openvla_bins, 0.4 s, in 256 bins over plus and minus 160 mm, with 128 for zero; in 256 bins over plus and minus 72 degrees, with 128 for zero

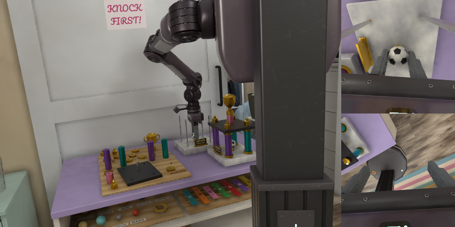R 504 -151 1087, 9 97 20, 99 -7 -14, 110. L 125 112 1344, 9 97 20, -13 -19 97, 36. Base. Camera 459, -9 -97 -21

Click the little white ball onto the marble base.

128 128 128 128 128 128 255 128 132 128 128 128 128 46 128 128 128
